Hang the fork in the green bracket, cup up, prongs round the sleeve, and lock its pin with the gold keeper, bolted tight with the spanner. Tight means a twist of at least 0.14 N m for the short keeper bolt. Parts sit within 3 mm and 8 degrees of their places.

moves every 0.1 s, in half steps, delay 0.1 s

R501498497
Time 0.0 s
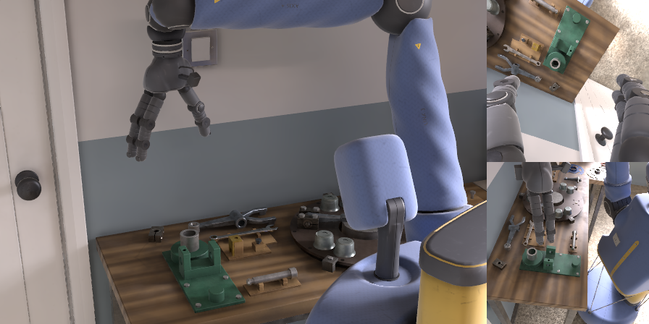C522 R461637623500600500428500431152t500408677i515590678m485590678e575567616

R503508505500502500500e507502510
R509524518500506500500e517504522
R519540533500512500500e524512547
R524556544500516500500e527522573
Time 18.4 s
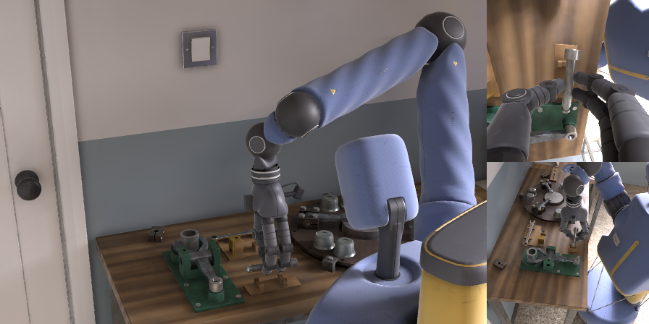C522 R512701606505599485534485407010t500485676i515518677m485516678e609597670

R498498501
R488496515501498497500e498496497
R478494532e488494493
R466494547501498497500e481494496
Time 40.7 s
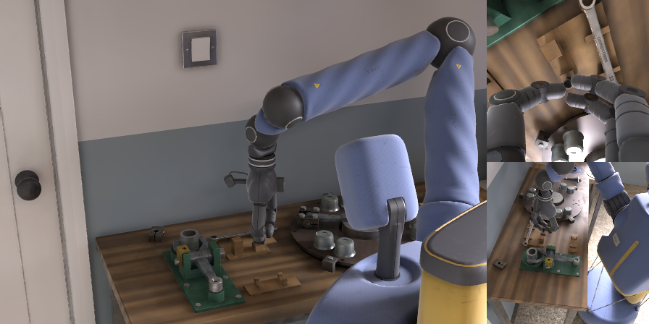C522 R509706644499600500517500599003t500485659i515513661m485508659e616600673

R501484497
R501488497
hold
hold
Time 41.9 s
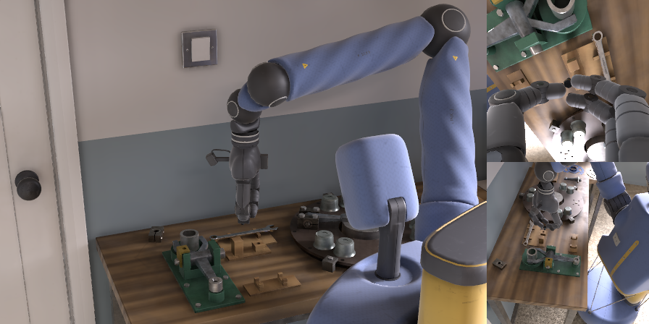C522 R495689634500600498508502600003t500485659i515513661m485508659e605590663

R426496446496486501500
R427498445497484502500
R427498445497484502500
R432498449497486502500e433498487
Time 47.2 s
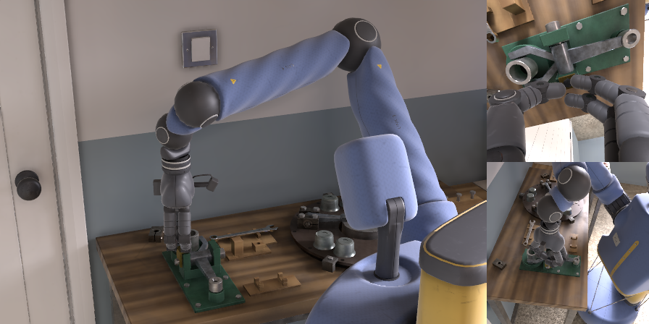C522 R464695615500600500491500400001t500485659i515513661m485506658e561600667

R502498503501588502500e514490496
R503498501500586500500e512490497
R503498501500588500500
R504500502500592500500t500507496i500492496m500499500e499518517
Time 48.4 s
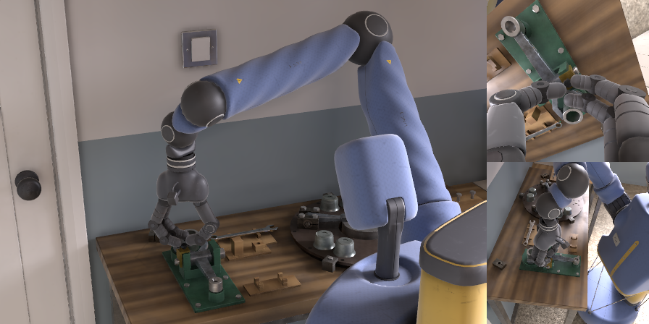C522 R467695617499600500404499527001t500486659i515513661m485505658e567595664

R499498498500492500500t500505497i500493497
R498498497500478500500t500502499i500497499
R496498498502448499500t500499500i500501500m500501500e501490487
R493498497502420499500t500498500i500502500m500502500
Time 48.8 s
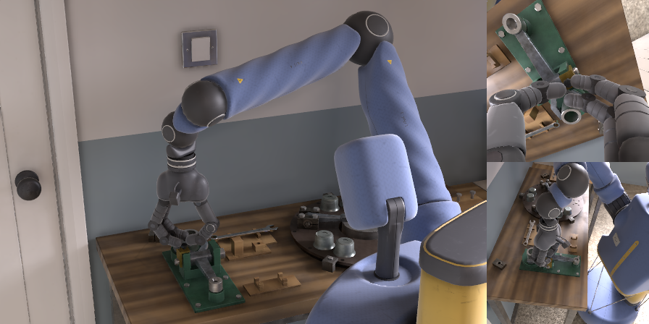C522 R466695617499600500401500513001t500485659i515513661m485505658e568594662

R494498494500408500500t500496500i500504500m500504500e504484481
R495500496500406500500t500495500i500505500m500505500e507482481
R495498496500406500500t500497499i500503499m500509501
R496498493500406500500t500499499e504484481
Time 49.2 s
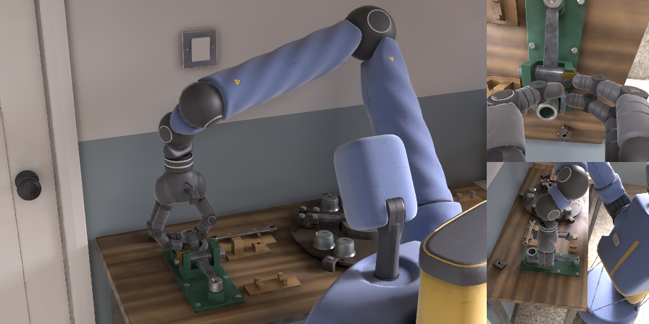C522 R465695617500600500416500446010t500481659i515517661m485509658e568590658

R496498493500406500500i500500499m500506501e506480477
R497496492500404500500t500501500m500503501e506482477
R499498491500404500500m500502501e507484478
R499498491501404502500e509482477
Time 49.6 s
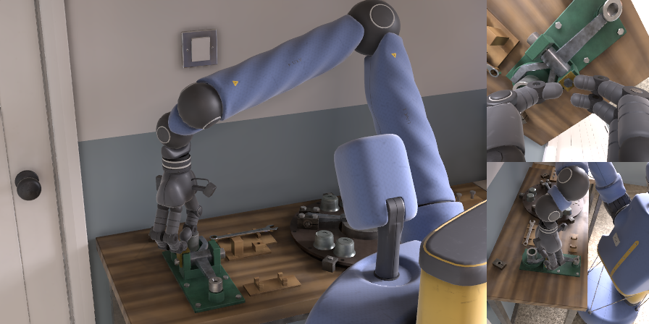C522 R464695616500600500465500406013t500481658i515517660m485516659e569586653

R501498490500402500500e508482476
R502498492500402500500e508482476
R502498492500402500500
R503496493500402500500e511482473
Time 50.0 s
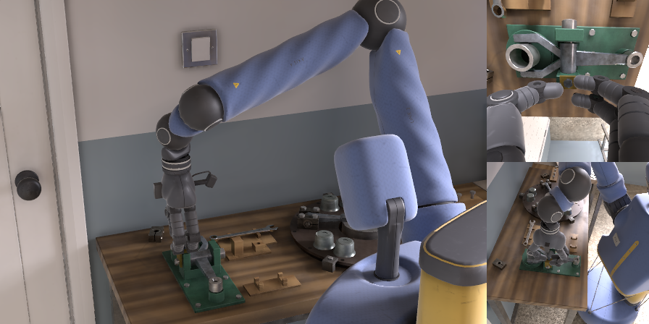C522 R464695614500600500539500408013t500481659i515517660m485517660e571582647

R504496492500402500500
R504498492500402500500e514482474
R506498494500402500500e514482474
R507498496500402500500e516482473
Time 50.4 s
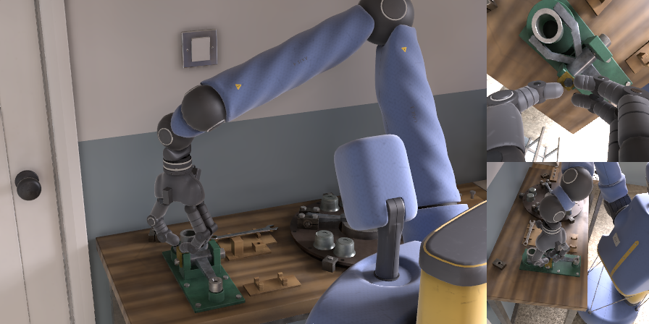C522 R465695613500600500595500469013t500481659i515517660m485517660e574576639

R508498497500402500500e514482471
R506498498500402500500e513484472
R504498499500402500500
R506498501500404500500e513484472
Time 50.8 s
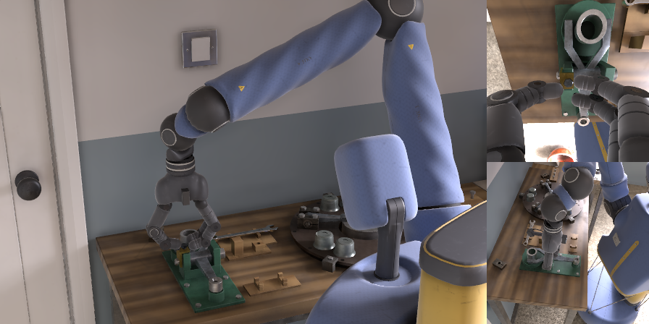C522 R467695613500600500594500535013t500481659i515517660m485517660e576573633

R506498501498404501500
R506498501500406500500e511486469
R504498502501406502500
R501496502500406500500e507486467
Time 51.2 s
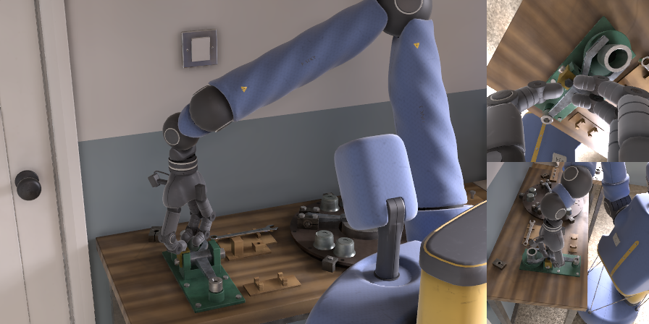C522 R468695614500600500537500593013t500481659i515517660m485517660e579569624

R501496504500406500500
R499498503500408500500
R499498503500420500500e500496493
R499498503500438500500e498508523
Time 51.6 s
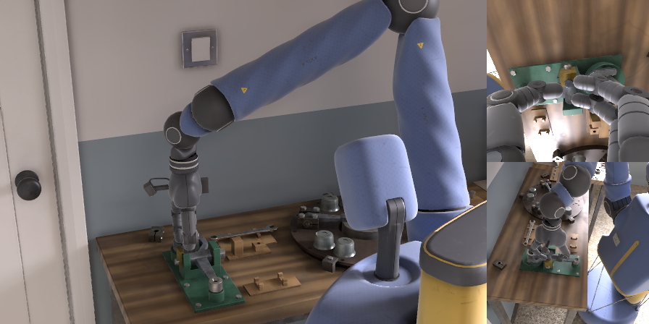C522 R468695615500600500468500595013t500481659i515517660m485517660e579567618

R499500503500462500500e498510530
hold
hold
hold
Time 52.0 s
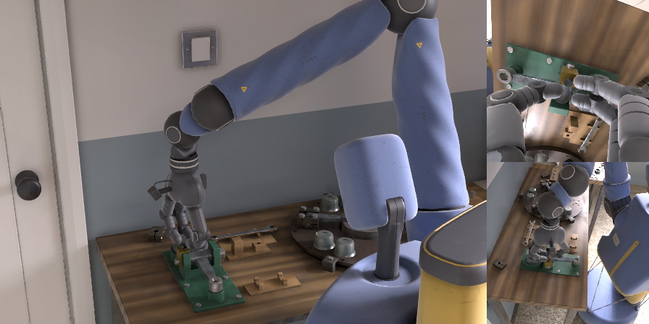C522 R468695616500600500447500585013t500481659i515517660m485517660e579568622

R499498496500504500500t500503500i500497500m500498500e497506514
R499498496500510500500t500505500i500495500m500495500e496512527
R501498497500518500500t500505500i500495500e495518539
R501498494502526499500t500504500i500495500m500495500e493524555
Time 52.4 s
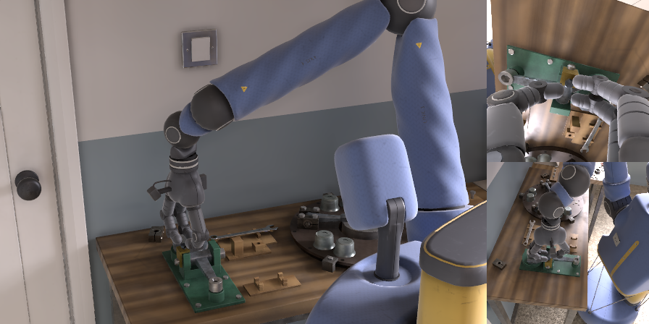C522 R468695616500600500452500587007t500485659i515515660m485514660e579570627

R502498492502546499500t500504500i500500499m500495500e488534575
R502500492500566500500t500498500i500500499m500495500
R500500493500580500500t500500499i500497498m500501500
R499498491500590500500t500502498i500496499m500500499
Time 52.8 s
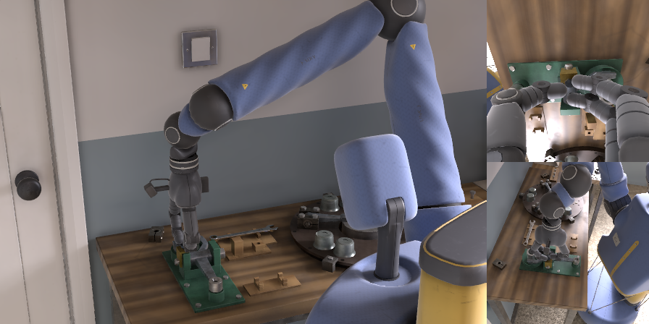C522 R468695615500600500491500600003t500486659i515515661m485508660e577576640

R498498489500596500500t500504498i500494498m500499499
R496498491502596499500t500505497i500493497m500498498e484518527
R494500492502596499500m500498499e483516521
R494500492500596500500e485518524
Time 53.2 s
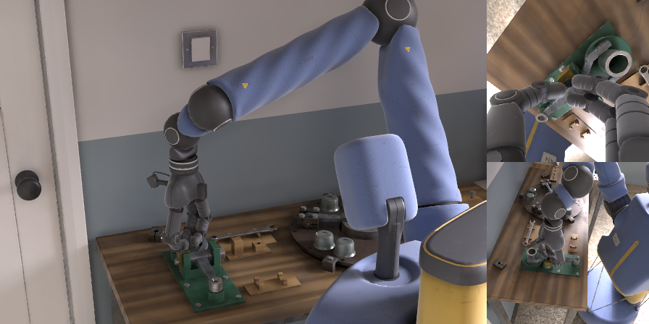C522 R467695614500600501560500580003t500486659i515515661m485508658e574580646

R494498494500596500500e484520527
R494498494500596500500e483522528
R492498496500596500500e484520527
R493498497500596500500e485520524
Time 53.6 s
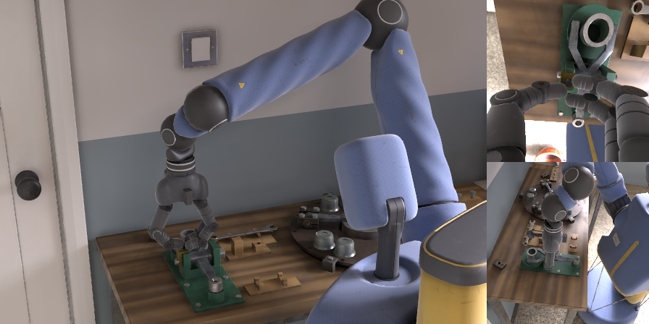C522 R466695613500600500596500528002t500487658i515515661m485507658e571583650

R494498499500596500500
R494500499500596500500
R496500501500594500500e486518522
R496498501502594499500
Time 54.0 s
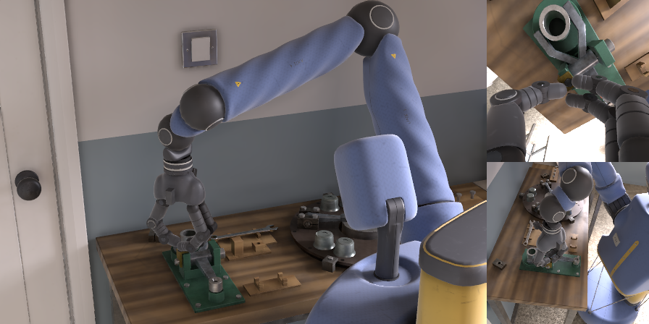C522 R465695613500600500589500455002t500487658i515515661m485507658e568588656

R497498502502596499500
R498500504500596500500e491522523
R499500503500596500500
R501498502500596500500
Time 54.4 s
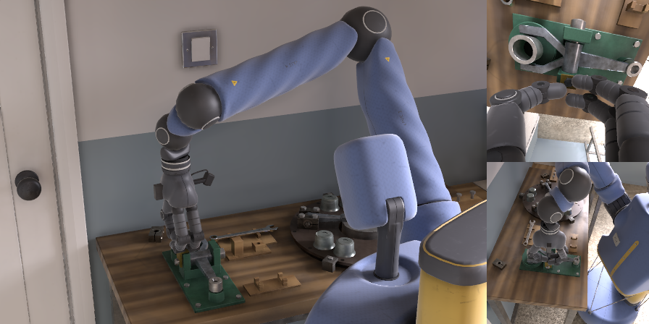C522 R464695615500600500527500404002t500486659i515515661m485507658e565593661

R502498503500596500500e494520521
R504500502502596499500
R506500501502596499500
R504498499500596500500e497520521
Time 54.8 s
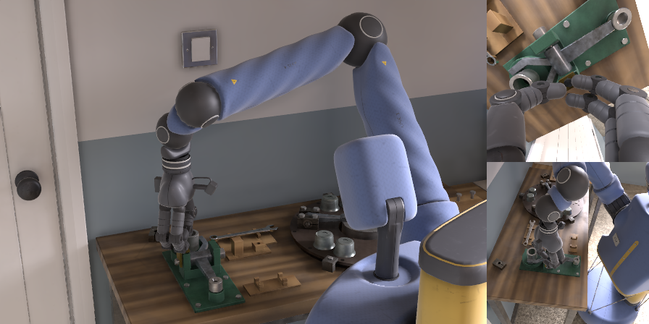C522 R464695616500600500454500411002t500486659i515514661m485507658e564597665

R504498499501596502500t500505498i500493496
R506500498501594502500e496518519
R506500498500592500500
R507500496500588500500e500506507
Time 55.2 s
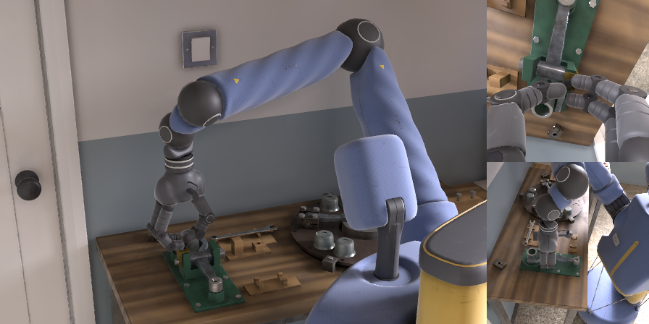C522 R466695617500600500407500464002t500486659i515514661m485507658e563601669

R507500496500580500500e517478482
R506498494500566500500e524464467
R504498495500548500500e516480480
R502498496500524500500
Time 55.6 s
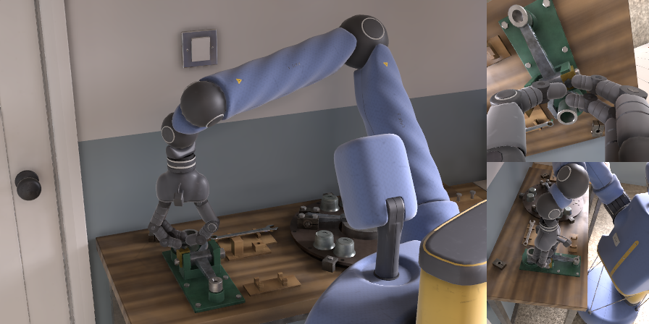C522 R467695617500600500402500520002t500487659i515515661m485507658e567596664

hold
hold
R499498498500492500500t500504498i500494497
R498498497500480500500t500501499i500497499
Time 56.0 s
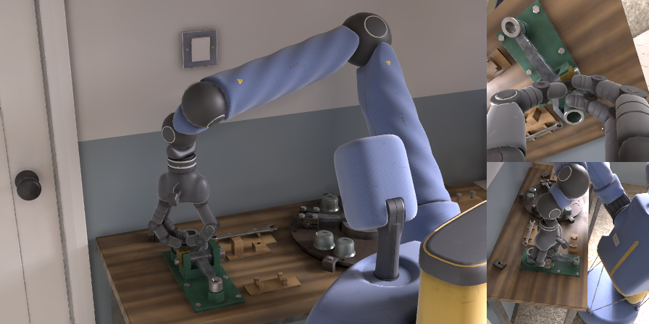C522 R467695617500600500403500526002t500487659i515515661m485507658e567596664

R496498498500450500500t500499500i500501500e502492492
R494498499500420500500t500498500i500502500m500502500
R493498497500408500500t500496500i500504500m500504500e503484483
R492500496500406500500t500495500i500504500m500507501
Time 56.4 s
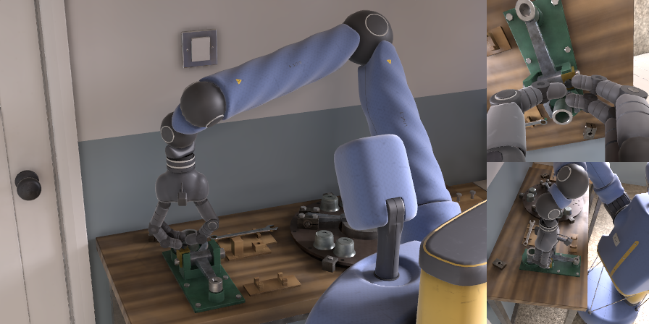C522 R466695617500600500402500480004t500485659i515515661m485508658e567593661

R494498494501406502500i500501500m500507501e504484481
R494498494500404500500i500500499m500506501e506482477
R496496493500404500500e504482478
R497498492500404500500m500502501e506482479
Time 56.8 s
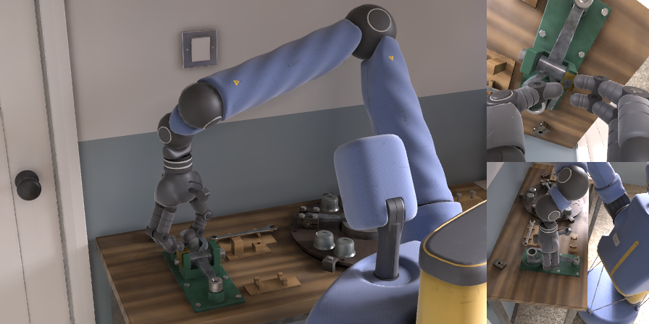C522 R464696616500600500441500420013t500481659i515518660m485516659e568589656

R499498491500404500500e506482479
R499498491500404500500e506484479
R500498493501404502500t500501500e509484477
R501498490500404500500
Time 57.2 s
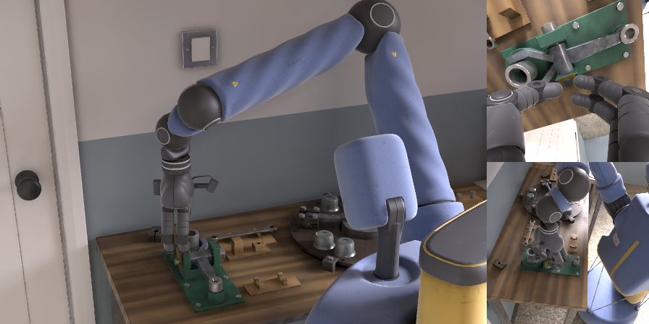C522 R464696615500600500511500401014t500481659i515517660m485517660e570584650

R502496492500404500500e508482476
R502498492500404500500
R504498492500404500500e512482475
R506498494500404500500e516482473
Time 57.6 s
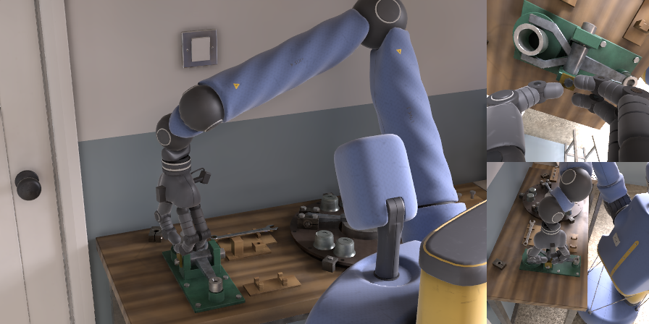C522 R464696614500600500570500428013t500482659i515517660m485517660e571581646

R506496494500406500500e514482474
R506498494500406500500e513484477
R507498496500404500500e515484476
R506498498500404500500e516484473
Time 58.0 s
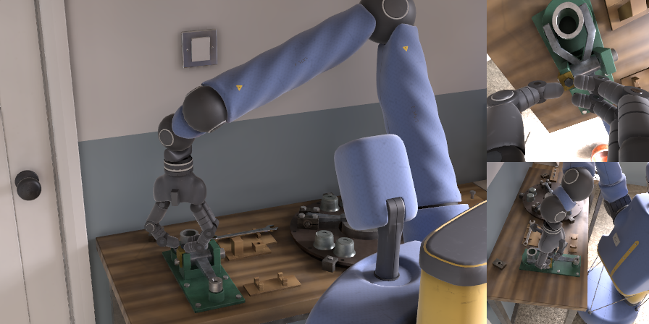C522 R466696613500600500600500503013t500482659i515517660m485517660e574576637

R507498500500404500500
R506498501500404500500e513484472
R506498501498404501500
R504496502500404500500e511484469
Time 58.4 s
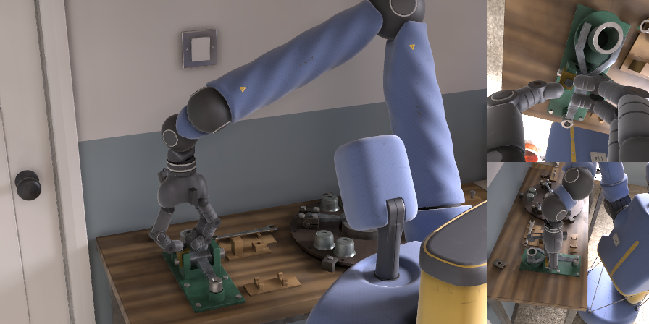C522 R467696613500600501577500563013t500482659i515517660m485517660e576573632

R504498502500404500500
R501498502500404500500e506484465
R501498504500404500500
R501496504500404500500
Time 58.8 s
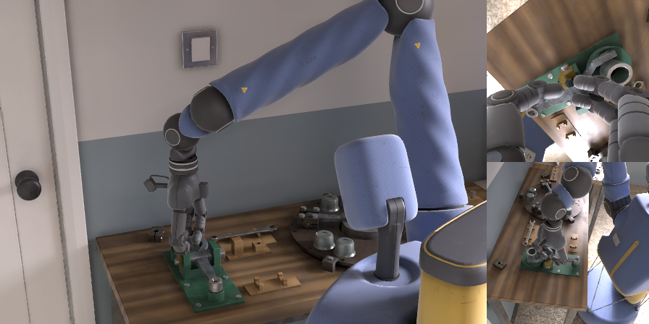C522 R468696615500600500505500600013t500482659i515517660m485517660e579568622

R501498504500410500500
R499498503500428500500e499504510
R500498500500450500500e498512533
R500500500500476500500
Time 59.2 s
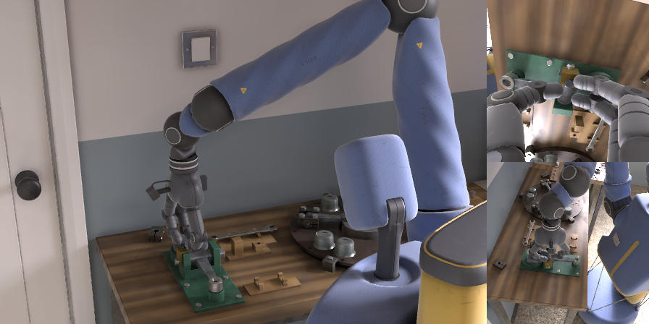C522 R468695616500600500450500586013t500482659i515517660m485517660e579568621

hold
hold
hold
R499498498500504500500t500505500i500495500m500495500e498508518
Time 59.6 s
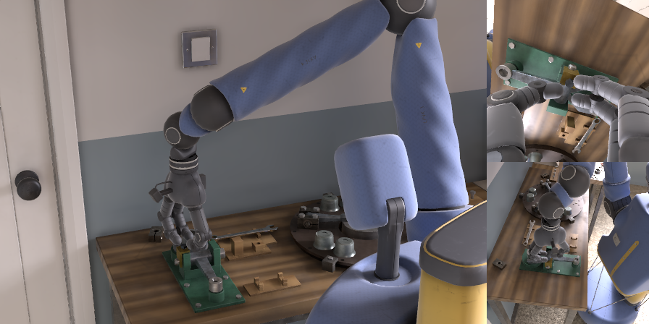C522 R468696616500600500441500581013t500482659i515517660m485517660e579568623

R499498498500510500500e498514533
R501498497500518500500t500505500i500495500m500495500e496518544
R501498494500526500500t500504500i500500499m500495500e495522549
R500498493500546500500t500499499i500501499m500495500
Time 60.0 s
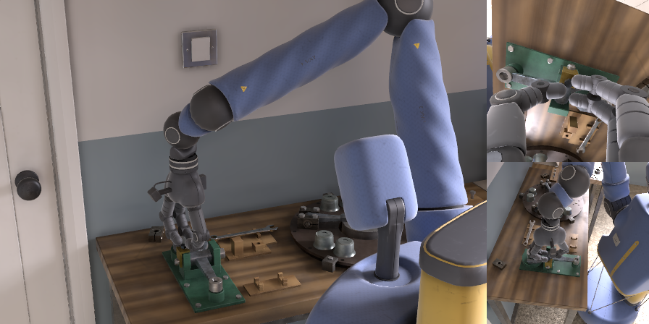C522 R468695616500600500449500586004t500486659i515515661m485512660e578572632

R500498493502566499500t500500499i500498499m500499500
R500498493502580499500t500501498i500497499m500500499
R499498491500588500500t500504498i500495499m500499499
R499498491500592500500t500505497i500494498m500498498
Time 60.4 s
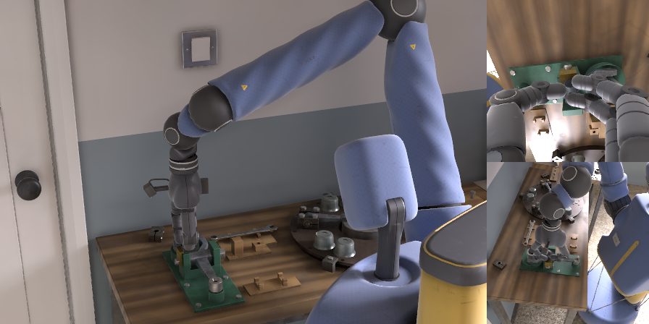C522 R468695615500600500492500600003t500486659i515515660m485509660e577575636

R499498491500592500500e489516527
R497500492500594500500m500498499e489514524
R496500491500592500500
R496500493500594500500
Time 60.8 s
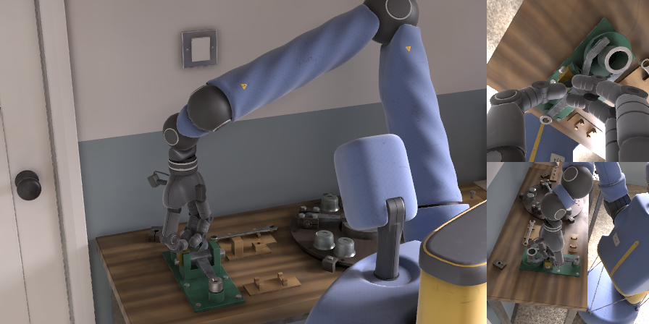C522 R467695614500600500559500581002t500487658i515515661m485508658e575578643

R494500494500594500500
R494500494502596499500e483518521
R493500497500598500500e483516518
R493500497500598500500
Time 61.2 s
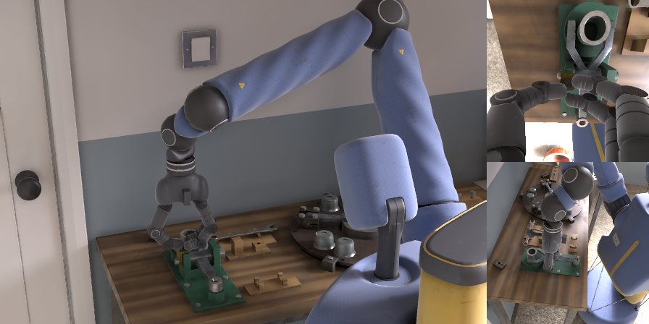C522 R466695613500600500599500511001t500487658i515515661m485507658e571583650

R494500499500598500500
R494498499500596500500e485522524
R496498501500598500500
R496500501500598500500e487520523
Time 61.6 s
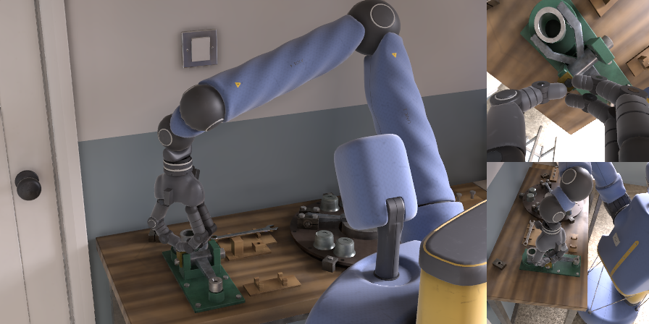C522 R465695614500600500585500447002t500487658i515515661m485507658e569587654

R497500502500598500500
R498500501500596500500
R499500503500596500500e490522521
R499500503500596500500
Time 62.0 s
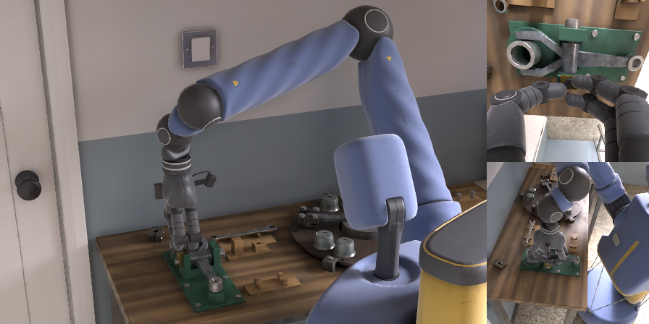C522 R464696615500600500526500403002t500486658i515514661m485507658e566592660

R501500502500596500500e493520522
R502500503500596500500
R504498502502594499500
R504498499500592500500e495518518
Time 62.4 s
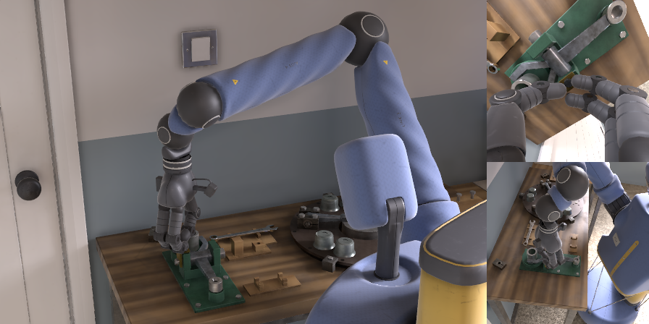C522 R464696616500600500453500412002t500486658i515514661m485507658e565596664

R504500499500592500500t500505498i500494496
R506500498500594500500e497518517
R505500497500594500500
R505498497500590500500e497514514
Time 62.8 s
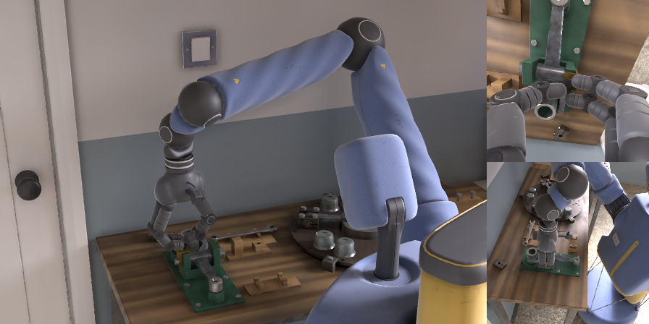C522 R466696617500600500406500465002t500486659i515514661m485507658e564599668

R504498495500576500500e510490493
R504498495500558500500e518472476
R502498496500532500500
hold
